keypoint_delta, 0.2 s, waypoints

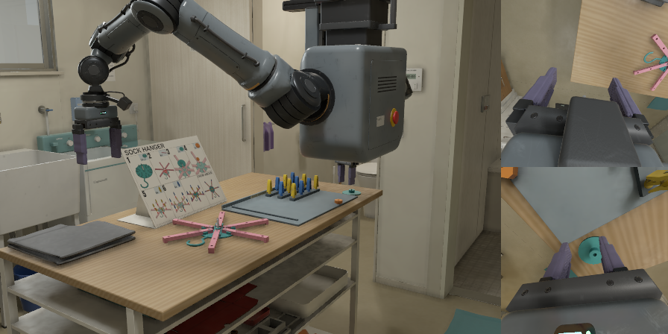R 399 474 2050, 0 100 0, -55 0 83, 50. L -377 211 1214, 0 100 0, 56 0 83, 94. Base. Camera 542, 0 20 98, 100 1 0

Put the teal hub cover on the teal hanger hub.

R506498507499501500501501501 L500499500 B500500500
